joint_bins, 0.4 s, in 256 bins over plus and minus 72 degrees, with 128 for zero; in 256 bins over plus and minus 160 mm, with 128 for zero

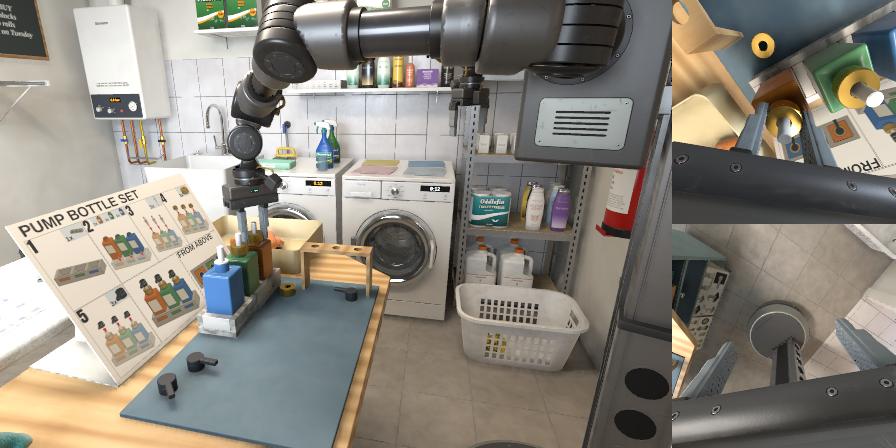R joints 135 53 -129 139 -71 16 -166, 370 -350 332, 0 0 -100, -42 -91 0, 110. L joints 94 21 -126 63 -61 19 -65, 633 292 145, -2 0 -100, 35 94 0, 36. Torso joints 876. Base. Camera -2 883 453, 54 -78 -32, -82 -57 -1

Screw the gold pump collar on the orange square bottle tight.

128 128 128 128 128 128 128 255 128 128 128 128 129 128 58 59 128 128 128 128
